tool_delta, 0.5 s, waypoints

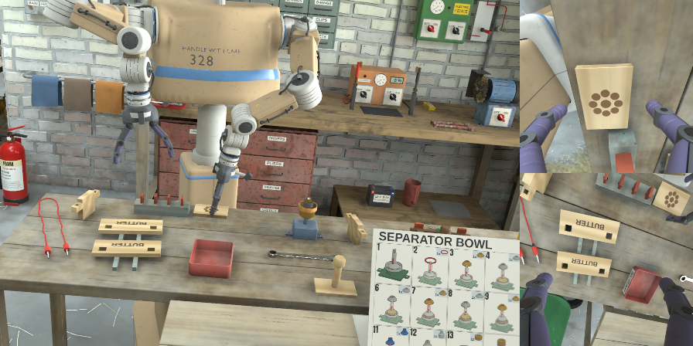R -263 548 1389, 10 99 3, 95 -10 28, 126, tips 0 -74 146, 0 74 147. L -77 774 1600, -22 98 0, -1 0 -100, 97, tips 0 57 146, 0 -56 146. Base. Camera 812, 3 38 92, 100 -9 0

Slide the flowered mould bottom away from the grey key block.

R500500500i500500500 L504500520500499501500t500500500i500500500 B500500500
